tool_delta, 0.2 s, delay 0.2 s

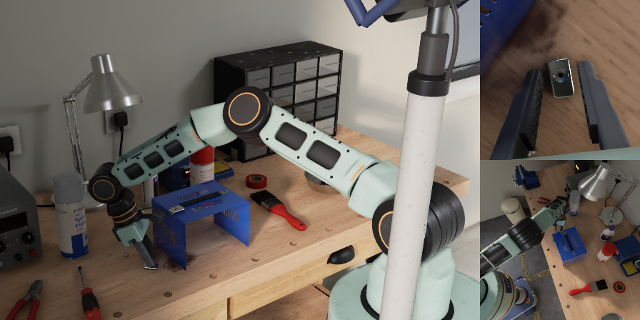R -192 869 1326, 43 90 -3, -7 0 -100, 29. Camera 884, 1 41 91, 100 -2 0

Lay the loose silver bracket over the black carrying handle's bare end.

R494500511
